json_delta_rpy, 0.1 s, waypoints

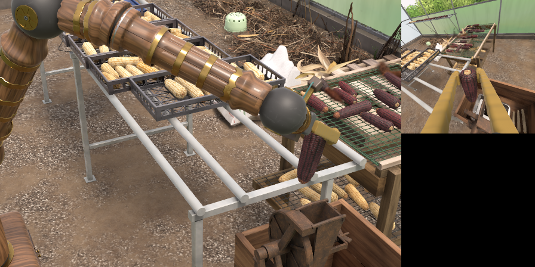R 866 -484 1205, 68 47 -56, 51 -85 -9, 55. Camera 63 -1459 1923, 38 77 -51, 90 -44 0

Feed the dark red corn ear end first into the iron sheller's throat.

{"arm": {"position": {"x": 2.0, "y": -64.7, "z": -2.0}, "rotation": {"roll": -1.5, "pitch": 1.8, "yaw": 1.7}, "grip": 0.33}}
